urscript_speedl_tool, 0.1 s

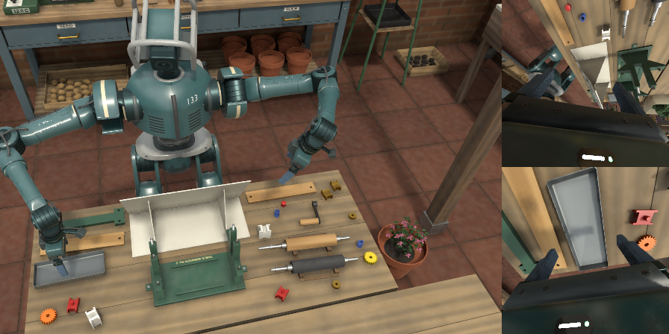R -540 1283 785, 1 100 0, 27 0 -96, 110. L 169 1058 1004, -41 90 12, -27 1 -96, 110. Base. Camera 1372, 4 73 69, 100 -5 0

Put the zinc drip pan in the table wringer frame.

speedl(in_tool([0.002, -0.001, 0.051, 0.00, 0.00, 0.00]), a=5) # right
rq_move(0) # right
speedl(in_tool([0.000, 0.000, 0.000, 0.00, 0.00, 0.00]), a=5) # left
rq_move(0) # left
set_base([0.000, 0.000, 0.00])
